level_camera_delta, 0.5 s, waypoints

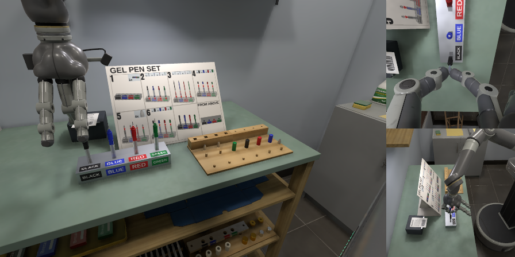R -284 206 447, -1 100 3, 31 3 -95, 1, tips 0 -16 176, 30 125 157, 0 8 176, -30 125 157. Camera 389, 1 46 89, 100 -3 0

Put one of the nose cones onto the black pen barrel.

R500507499498500499499t500511495m500484492r500501501
